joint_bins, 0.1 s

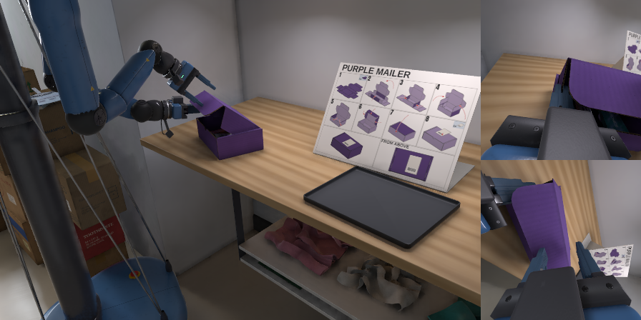R joints -44 -7 121 -29 -81 -50, 448 -5 196, 69 1 -72, 72 1 69, 58. L joints -34 -21 95 -97 -36 107, 463 112 114, 99 3 -16, 4 -100 4, 2. Torso joints 781. Base. Camera 119 -1275 559, 29 86 -43, 93 -36 -9

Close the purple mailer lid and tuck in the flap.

128 128 129 129 127 128 159 128 128 128 128 128 128 0 128 128 128 128
